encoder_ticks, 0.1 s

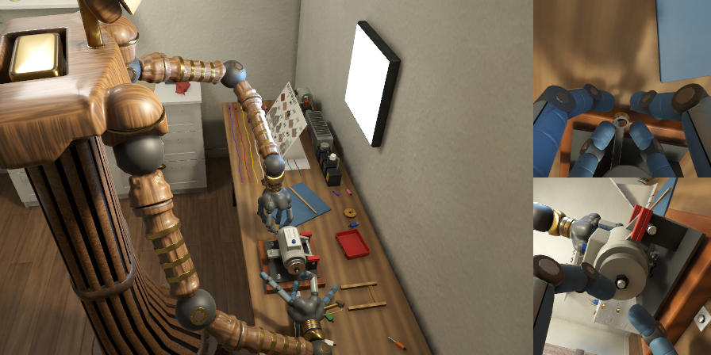R joints 86 34 -89 56 127 -95 88, 528 -343 927, 19 98 1, -41 9 -91, 25, tips 0 -22 163, 146 0 157, 0 23 163, -146 0 158. L joints 20 75 -121 98 68 -55 -44, 552 -44 891, 1 -13 -99, 67 73 -9, 32, tips 0 26 179, 25 0 179, 0 -26 179, -25 0 179. Torso joints 534. Base. Camera 76 -1170 2166, 27 72 -64, 94 -34 2
3025,2438,1033,2688,3492,962,3044,25,0,-22,163,146,0,157,0,23,163,-146,0,158,2272,2906,666,3166,2824,1427,1546,32,0,26,179,25,0,179,0,-26,179,-25,0,179,534,0,0,2048

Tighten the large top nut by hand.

3026,2438,1033,2690,3492,962,3045,25,0,-23,163,147,0,158,0,22,163,-145,0,158,2234,2912,671,3140,2849,1403,1512,32,0,25,179,25,0,179,0,-26,178,-26,0,179,534,0,0,2048
